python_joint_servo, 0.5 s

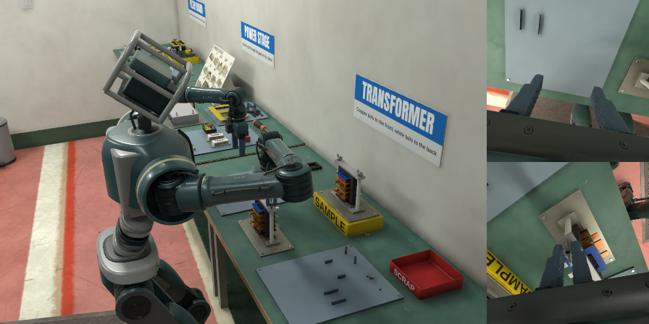R joints 99 30 -95 113 -84 86 11, 385 -71 969, 1 0 -100, -95 31 0, 12. L joints 103 66 -95 114 -83 94 48, 406 296 997, 0 0 -100, 0 -100 0, 67. Torso joints 379. Base. Camera -149 -1358 1776, 29 85 -43, 94 -34 -4
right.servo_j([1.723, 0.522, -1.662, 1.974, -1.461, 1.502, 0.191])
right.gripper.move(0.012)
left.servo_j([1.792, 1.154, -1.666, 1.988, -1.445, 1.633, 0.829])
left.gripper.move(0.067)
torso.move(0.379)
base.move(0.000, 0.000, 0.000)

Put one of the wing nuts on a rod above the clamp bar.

right.servo_j([1.706, 0.520, -1.677, 1.974, -1.483, 1.488, 0.320])
right.gripper.move(0.000)
left.servo_j([1.791, 1.153, -1.666, 1.986, -1.445, 1.633, 0.828])
